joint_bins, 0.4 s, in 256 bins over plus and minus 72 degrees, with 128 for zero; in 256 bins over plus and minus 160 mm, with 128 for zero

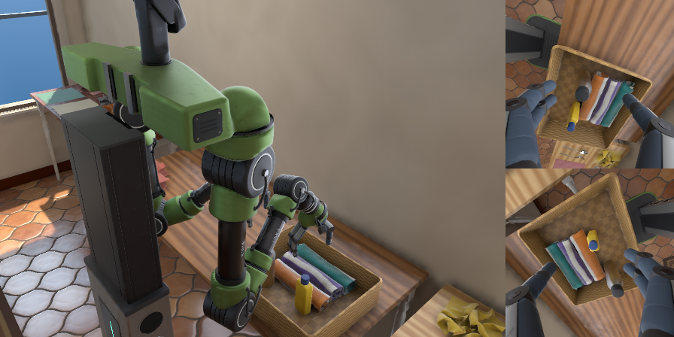R joints -15 -12 142 -24 -93 -153, 393 -186 1097, 5 -2 -100, -93 36 -5, 99, tips 0 -59 146, 12 58 147, -12 58 147. L joints -39 -5 134 -33 -99 -141, 386 57 1088, 3 1 -100, 97 26 3, 98, tips 0 58 145, 12 -57 147, -12 -57 147. Torso joints 757. Base. Camera -410 -828 1920, 58 66 -48, 76 -65 1

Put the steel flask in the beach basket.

127 128 129 125 127 130 202 128 128 128 128 128 128 128 128 128 139 122 136 129 129 124 198 128 128 128 128 128 128 128 128 128 128 128 128 128
